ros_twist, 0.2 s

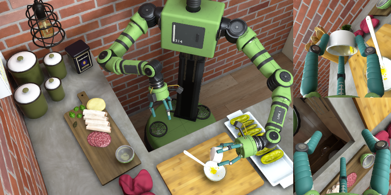R 485 -7 1056, 35 34 -87, 63 60 49, 86. L 653 255 1122, 57 -82 -1, -75 -52 -41, 61. Camera 1261 206 2239, -57 -22 -80, -31 95 -3

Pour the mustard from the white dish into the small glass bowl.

right_twist: {linear: {x: 0.000, y: 0.000, z: 0.000}, angular: {x: 0.00, y: 0.00, z: 0.00}}
right_gripper: {position: 0.086}
left_twist: {linear: {x: 0.003, y: -0.022, z: -0.005}, angular: {x: 0.69, y: 0.18, z: 0.03}}
left_gripper: {position: 0.052}
